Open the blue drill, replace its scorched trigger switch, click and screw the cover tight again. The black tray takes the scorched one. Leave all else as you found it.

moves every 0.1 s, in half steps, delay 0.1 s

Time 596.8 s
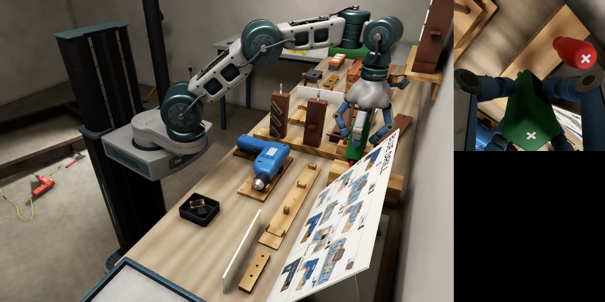C533 R592609430500600496448497415068t500456657i542500657m500543657r457500657e523548444

R498428502497500486500
R496426502495500486500m500501500
R492428503495500482500
R483436507495500480500
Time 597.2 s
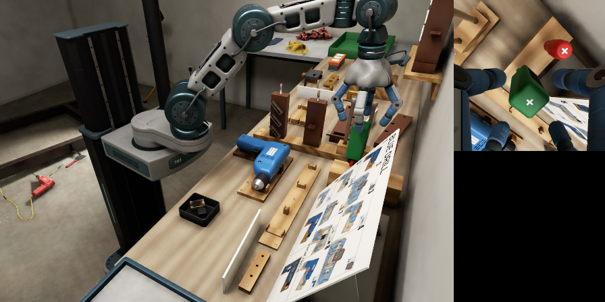C533 R591594430511599493447500415079t500451657i549500657m500549657r451500657e516539447

R466452501495500480500
R453468509497500482500e408480463
R447476516497498484500e400476467
R443474514499498484500e396472470
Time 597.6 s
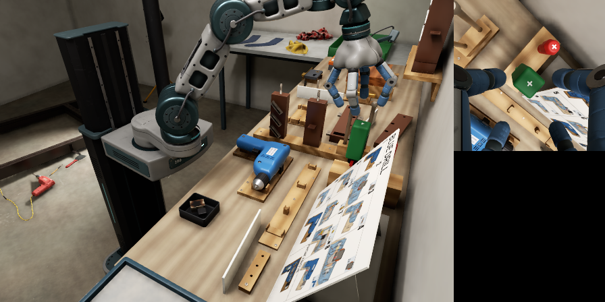C533 R584585432525596490448505415079t500451657i549500657m500549657r451500657e498535441

R441478516499498480500
R439482517500500478500
R457488513499500486500
R483494507500498496500
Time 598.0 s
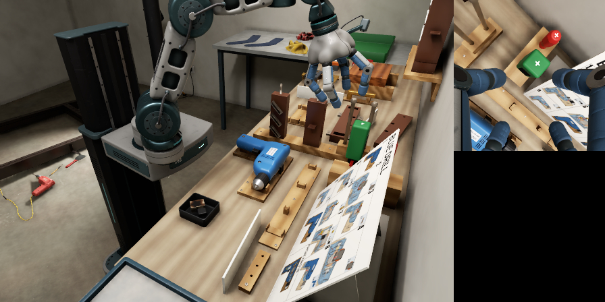C533 R574581434537592489449510415079t500451657i549500657m500549657r451500657e480530437

hold
hold
hold
hold
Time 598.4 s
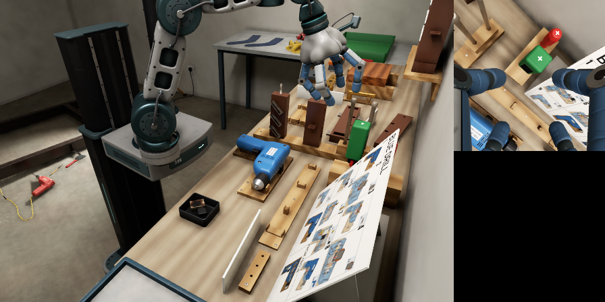C533 R572580435539591489450511414080t500451657i549500657m500549657r451500657e477530436

hold
R502500498
hold
hold
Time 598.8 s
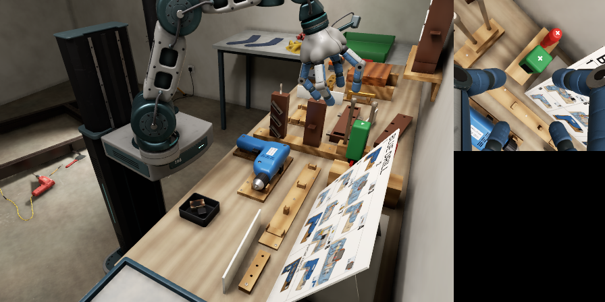C533 R572580435539592489450511414080t500451657i549500657m500549657r451500657e477530436

hold
R500500500
hold
hold
